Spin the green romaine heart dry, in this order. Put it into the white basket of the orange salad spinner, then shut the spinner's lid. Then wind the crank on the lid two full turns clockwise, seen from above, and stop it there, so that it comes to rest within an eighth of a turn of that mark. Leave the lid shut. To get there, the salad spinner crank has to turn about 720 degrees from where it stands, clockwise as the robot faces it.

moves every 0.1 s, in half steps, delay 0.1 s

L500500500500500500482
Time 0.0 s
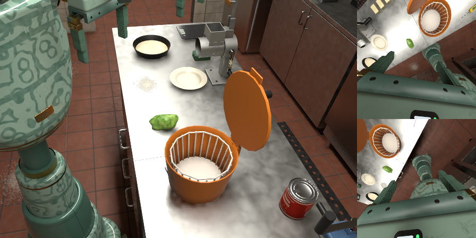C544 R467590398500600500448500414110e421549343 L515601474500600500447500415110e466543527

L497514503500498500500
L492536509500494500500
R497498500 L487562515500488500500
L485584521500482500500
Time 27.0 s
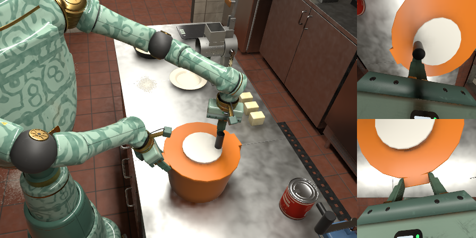C544 R500710420547586520539500408060e433631359 L549695434499600499401499513000e494639481

L486496409
L464496416
L442498435
L434500457
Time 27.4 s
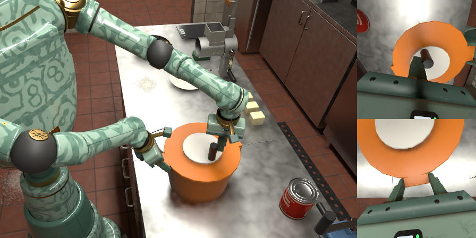C544 R501710420547586520538500408060e433631359 L543694417500600500401500513000e494640471

L434500475
L438500489
L445500500
L454500508
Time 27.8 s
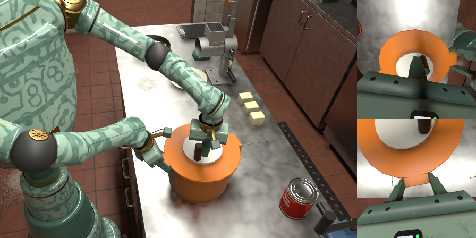C544 R501710420546586520538500408060e433631359 L531694414501600500401501513000e492644476

L463498513
L469500515
L476500516
L483500514
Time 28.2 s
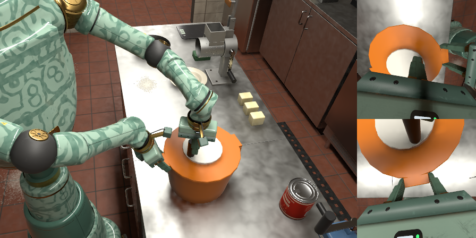C544 R501710420546586520538500408060e433631359 L524694417501600499401501513000e491645482

L488498511
L492498506
hold
L499500502
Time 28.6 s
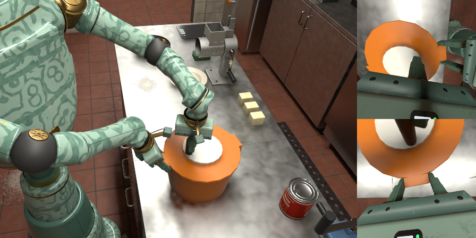C544 R500710420546586520538500408060e433631359 L522694419500600500401500513000e491645484

hold
hold
R499498502500500500532 L500480497
L501460490500500500540
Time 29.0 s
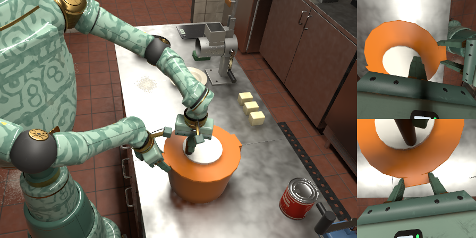C544 R501710420547586520538500408077e433631359 L523692418500600499401500513000e491645484

L503436484500500500540
R497496497 L503426484500500500540
R490480494 L502420488500500500531
R479458490 L501424493
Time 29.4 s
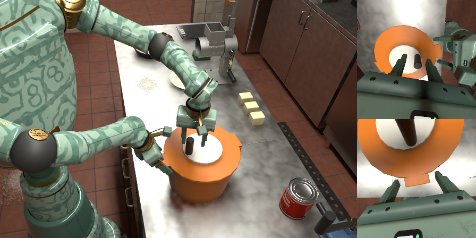C544 R499707419547586520538500408092e433630358 L523677415500600499401500513070e495637482

R471438488 L500438497
R466430487 L500456497
R471438491 L498478499
R478454495
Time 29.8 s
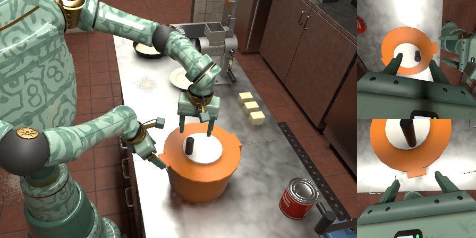C544 R493695417547586519538500408092e433619350 L523669415500600499401500514070e498630481

R488474495
R496490499
hold
hold
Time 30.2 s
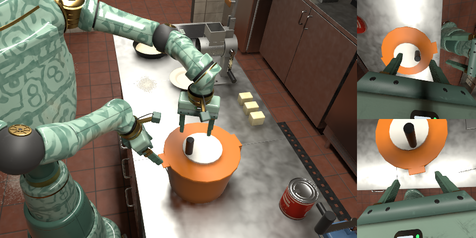C544 R492692417547586520538500408092e433617348 L523669415500600499401500513070e498630481

hold
hold
R498500499
hold
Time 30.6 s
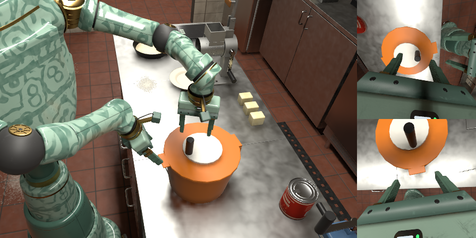C544 R492693417547586520538500408092e433617348 L523669415500600499401500513070e498630481

hold
hold
hold
hold
